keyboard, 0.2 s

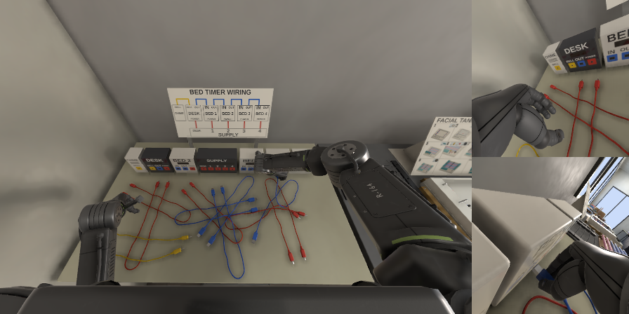R 207 662 437, 5 98 18, 98 -9 19, 9, tips 15 29 104, 14 52 106, 3 50 105, -10 43 101, -24 45 92. L -380 575 231, 10 99 9, 70 0 -71, 26, tips 12 -20 104, 18 -59 105, 3 -59 105, -10 -60 102, -23 -61 92. Base. Head 0 50. Camera 706, 0 77 64, 100 0 0

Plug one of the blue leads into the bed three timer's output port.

R> r1 w2 x9
